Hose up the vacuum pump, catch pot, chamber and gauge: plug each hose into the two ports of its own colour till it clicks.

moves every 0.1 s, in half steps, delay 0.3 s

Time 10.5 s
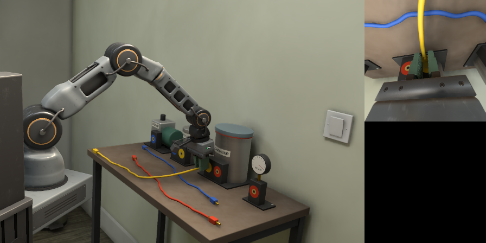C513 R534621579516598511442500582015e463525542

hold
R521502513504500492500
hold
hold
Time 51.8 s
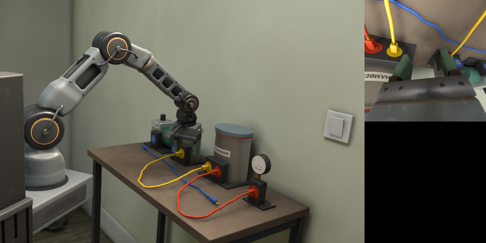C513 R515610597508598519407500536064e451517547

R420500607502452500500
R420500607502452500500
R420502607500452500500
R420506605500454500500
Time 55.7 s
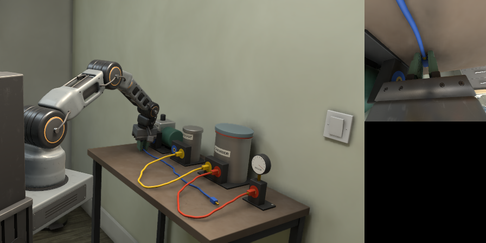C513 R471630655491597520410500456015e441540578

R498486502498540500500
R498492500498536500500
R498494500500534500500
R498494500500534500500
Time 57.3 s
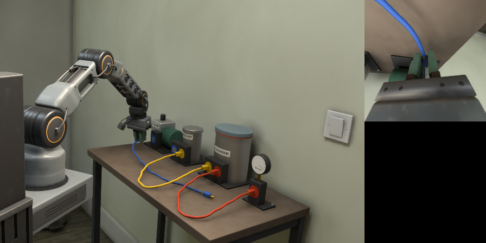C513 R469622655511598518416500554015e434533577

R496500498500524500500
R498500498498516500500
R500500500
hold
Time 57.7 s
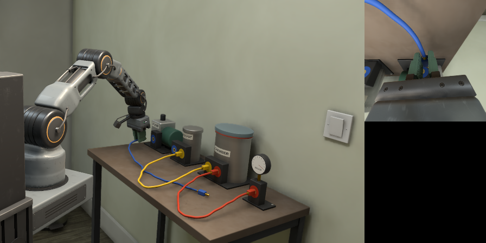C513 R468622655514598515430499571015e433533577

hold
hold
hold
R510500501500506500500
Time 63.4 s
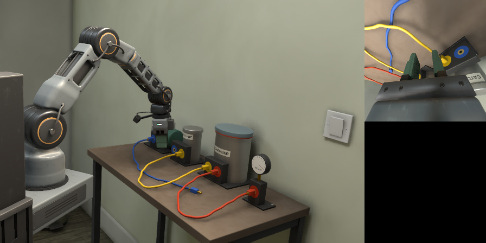C513 R498611598510599499517499599030e443512548

R549508387502540504500
R546514397502536504500
R535520418500526502500
R523518445500518502500
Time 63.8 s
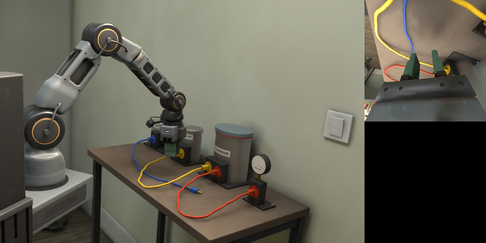C513 R508611573506600497545500589030e448511538

R512510473
R505504490
hold
hold
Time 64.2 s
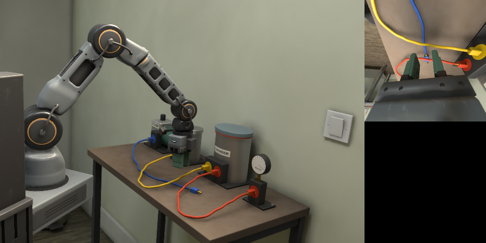C513 R514615558503600498560500580030e452512533

R485506513500504500494
R470512528500510500500
R460520540500514498500
R457528542500514498500
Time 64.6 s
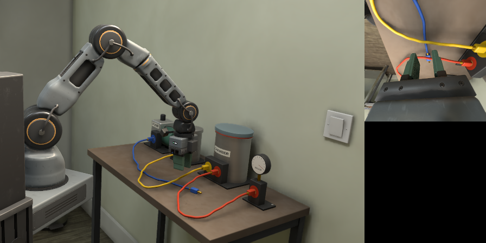C513 R514615558503600497560500580030e452512534

R468536528
R483540513500504500500
R496542504
R500544502
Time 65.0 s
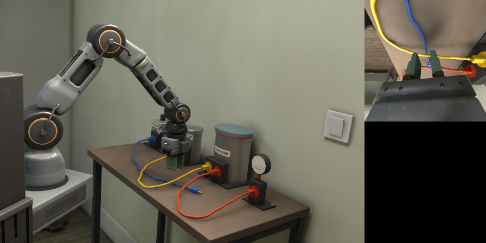C513 R506620565503600497567500574024e450512538

R500542500
R500536500
R500522500
hold
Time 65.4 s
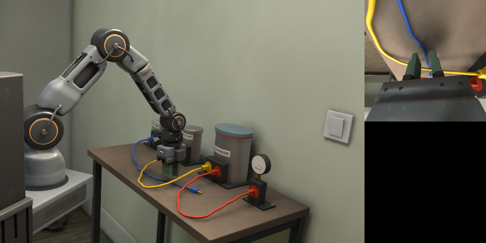C513 R505629566503600497568500574024e454516541

hold
R500498500500500500483
hold
hold
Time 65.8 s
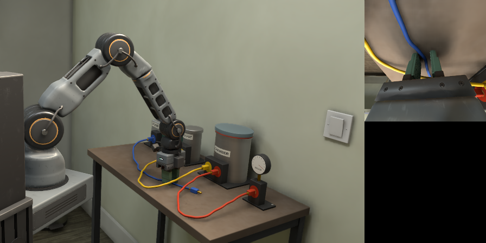C513 R505633566503600497568500574024e456518541

hold
hold
hold
hold
hold
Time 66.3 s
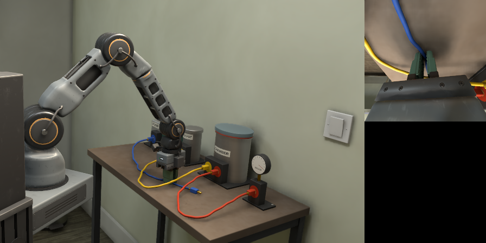C513 R505633566503600497568500574007e456518541

R500500500500500500497
hold
hold
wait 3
R496500506500492500500
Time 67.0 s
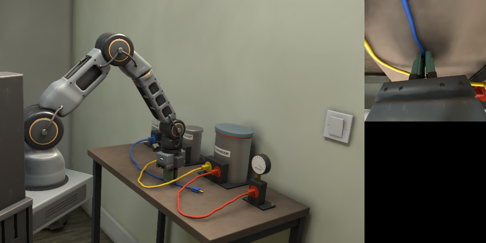C513 R505633566503600497568500574006e456518541

R489500513500484500500
R485500519500478500500
R483500523500476500500
R481500525500476500500
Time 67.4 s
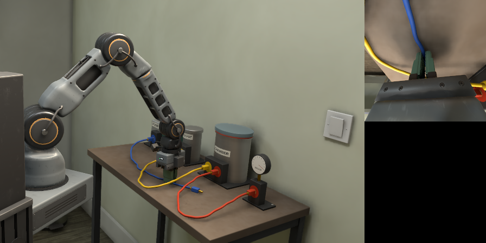C513 R504633568503600497564500577006e455517542

R478500527500476500500
R474498531500478500500
R472498536500478500500
R468500540500482502500
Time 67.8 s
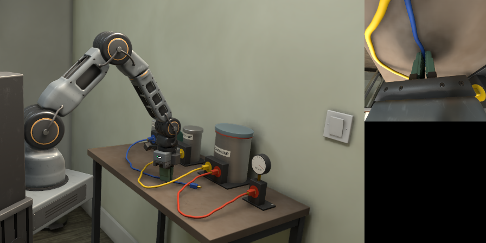C513 R500633573504600498549500587006e453517544

R465500542500488502500
R468500540500490500500
R472498534500492500512
R483500521502494500500
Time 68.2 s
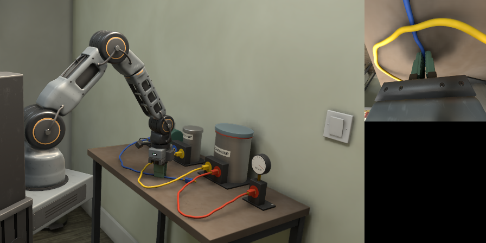C513 R494632581504600498538501593006e450517548

hold
R500500500500500500500
hold
hold
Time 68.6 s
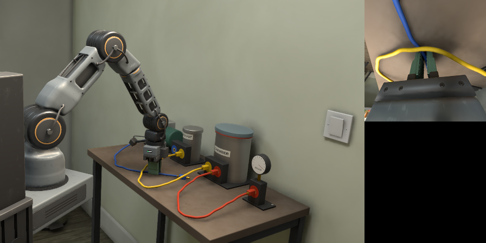C513 R490632585504600499533500594018e448516550

hold
R508484496500498498512
R520468493
R541452484498496494500
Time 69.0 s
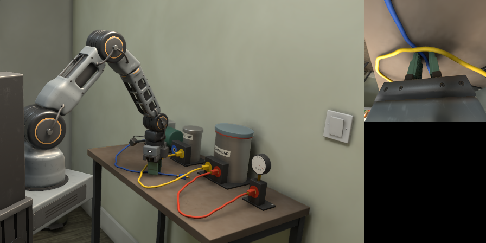C513 R490632585504600498534500594018e448516550

R561446480497492488500
R580460475495490484500
R586480473495490484500
R573496478495492486500
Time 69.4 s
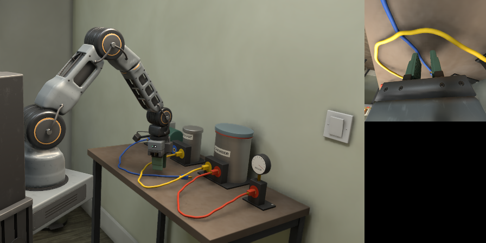C513 R498624583509600498530500595030e447513546

R553498485497494490500
R527500492498496494500
hold
R500500500
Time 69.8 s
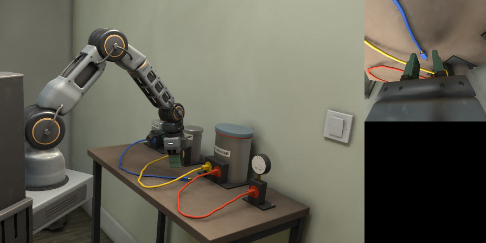C513 R512621578519598495525500597030e451515544

hold
hold
hold
hold
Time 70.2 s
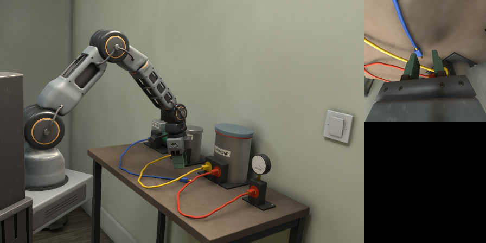C513 R514621578520598495524500597030e451516544

hold
hold
hold
hold
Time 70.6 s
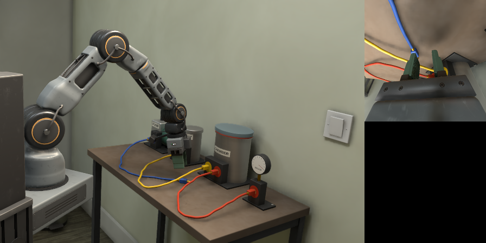C513 R514621578520598495524500597030e451516544

R491508487500492500497
R483516477500486498500
R480522473500484498500
R483528479498488498500
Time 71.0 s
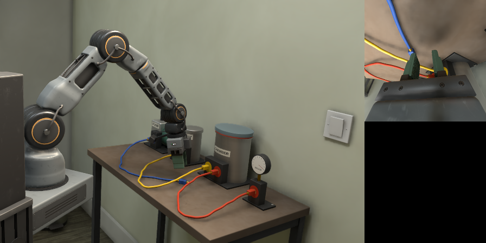C513 R513622577520598496522500598030e451515544

R491532489498492500500
R498532496
R504528498
R508520498
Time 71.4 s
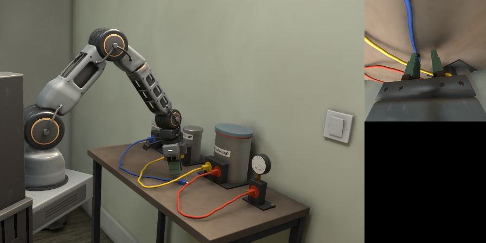C513 R510627573522598497513500599027e451515543

R512514497
R520514497
R526514496
R518520493
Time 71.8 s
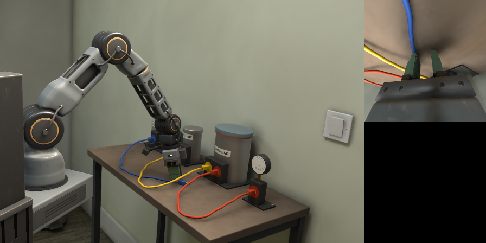C513 R510630572522598496513501599027e453517544

R516516497502500500500
hold
hold
hold
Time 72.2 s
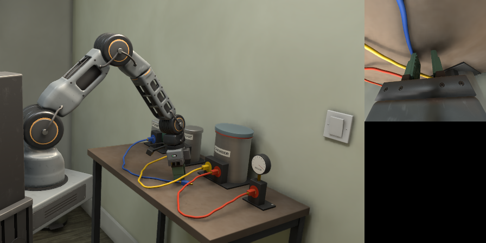C513 R514630572522597496513501599027e455518544

R502500498
R496488498502502502500
R482482495502508506500
R466484492503514512500
R461494490505518516500
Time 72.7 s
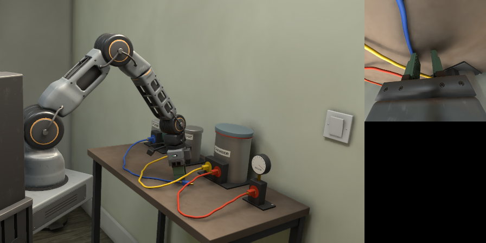C513 R514629571521598496514501599027e454518543

R461504486505520518500
R463504486505518516500
R469504488505516514500
R480502493
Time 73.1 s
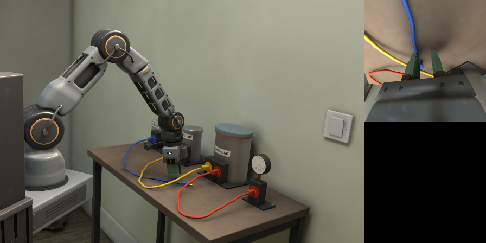C513 R507627569511599497526501597027e452515541

R492502498502504504500
hold
hold
hold
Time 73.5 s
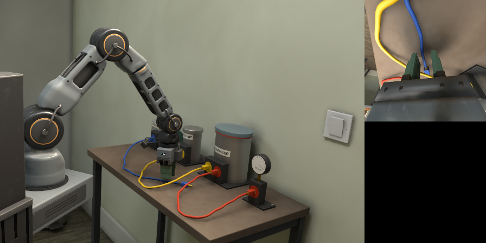C513 R502628568504600499533500594027e452514540

hold
hold
R498506496500506500500
R494512492500512500500
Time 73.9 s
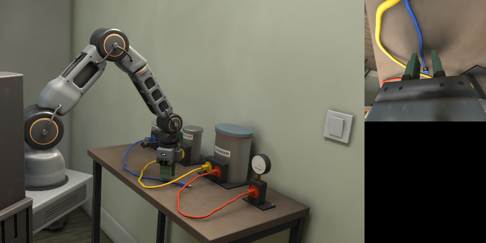C513 R502628568504600499533500594027e452514540

R495520490500514500500
R496524492500512500500
R498518496
hold
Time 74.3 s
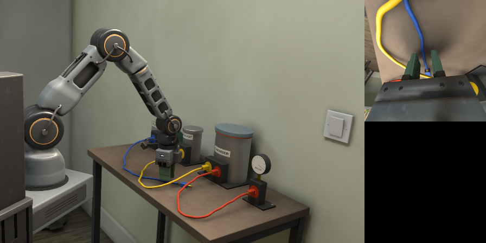C513 R502630566504600498539500592027e453515540

R500500500
R500500500500500500480
hold
hold
hold
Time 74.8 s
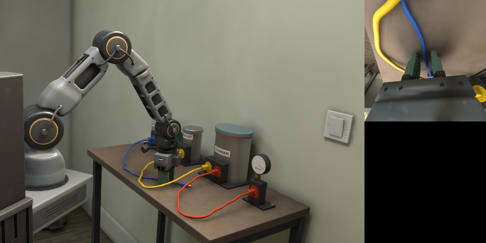C513 R501633566503600498542500591027e454516541

hold
hold
hold
R500500500500500500497
hold
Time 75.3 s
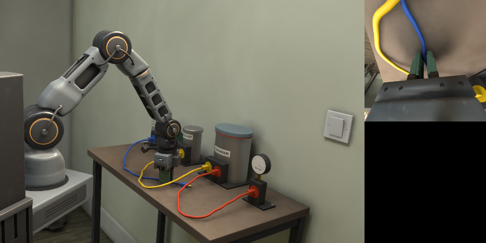C513 R501633566503600498542500591007e454516541

hold
R495500510500494500500
R491500519500486500500
R486500527500480500500
R486498531500480500500
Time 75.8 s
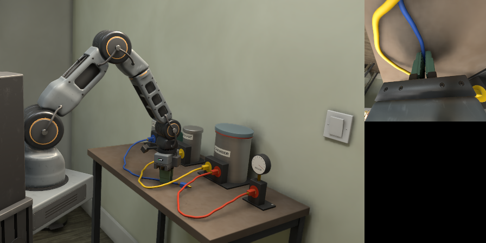C513 R501633566503600498541500591006e454516541

R484498537500480500500
R480498541500482500500
R477500543500484500500
R479500543500488500500
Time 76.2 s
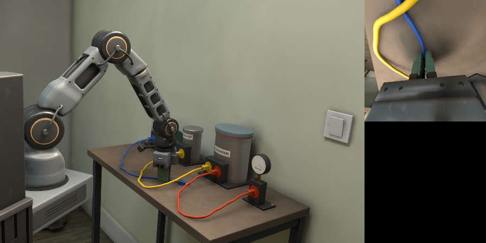C513 R499632572504600499529500596006e452516544

R481500543500492500500
R482500537500494500500
R489498521
hold
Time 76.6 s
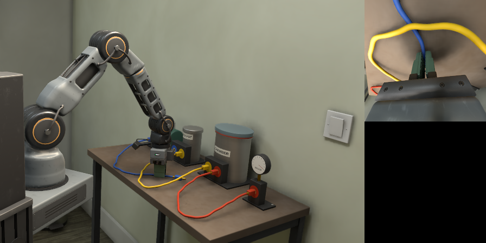C513 R494632581504600499519500598006e450517548

hold
hold
R502500498500502500540
R504500494500502500540
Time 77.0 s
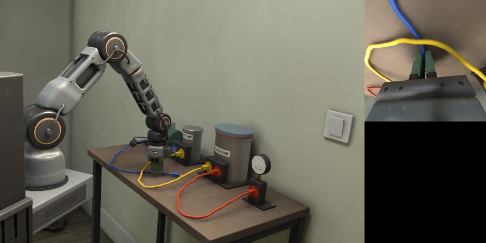C513 R492632585504600499517500599006e449517550

R515500487500502500540
R527500482500504500540
R539500478500504498540
R545500477500504496540
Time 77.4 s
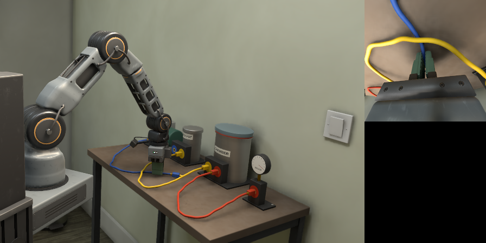C513 R494632583504600499518500598006e450517549

R547500477499504490540
R543500479495502484535
R535498486495502478500
R527498490495502480500
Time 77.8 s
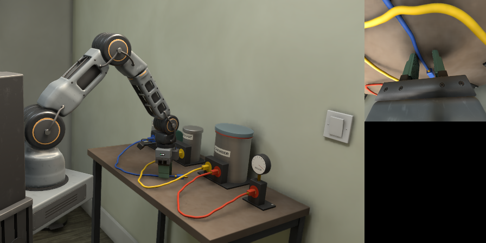C513 R503632578507600498521500598041e453518547

R514498495497502488500
hold
R500500500500500498500
R498500500500500498460
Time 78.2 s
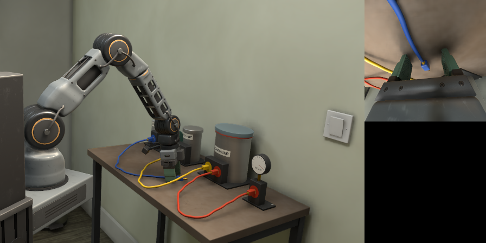C513 R508632576519598495522500597067e453518547

R500500500500500500460
R500500500500500500460
hold
R500500500500500500460
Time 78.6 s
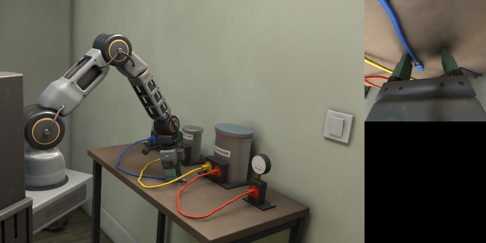C513 R508632576520598495522500597067e453518547

hold
R500500500
hold
hold
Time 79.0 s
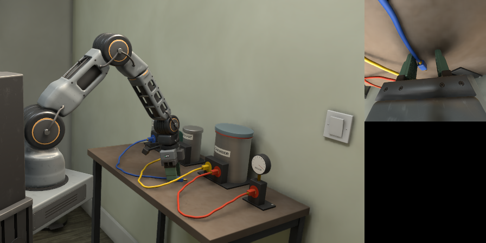C513 R508632576520598495522500597034e453518547

hold
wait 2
R500500496500492500522
R504500492500484500500
R513500491500480500500
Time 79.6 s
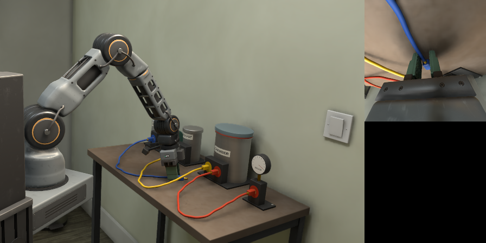C513 R508632576520598495522500597021e453518547

R519500489500480500500
R519500491500484500500
R512500495500490500500
R506500498
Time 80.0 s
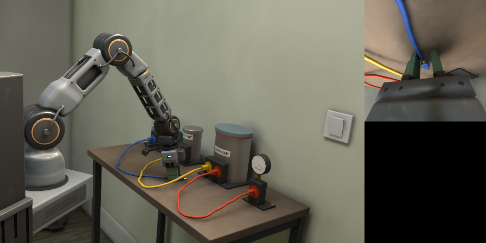C513 R510632575521598497511500599037e454518545

hold
hold
R500500500500500500460
R500500500500500500460
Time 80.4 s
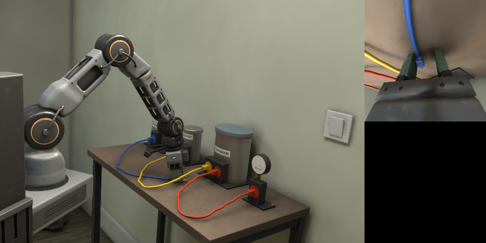C513 R512632574521598499505500600043e455519545

R500500500500500500460
hold
R500498500500500500465
hold
R500500500
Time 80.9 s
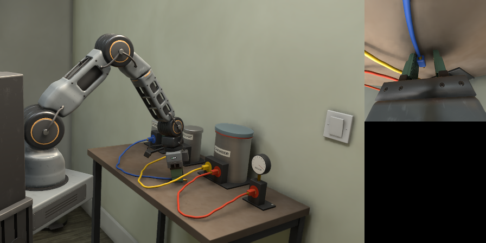C513 R512632574521598499505500600026e455519545

hold
hold
hold
hold
hold
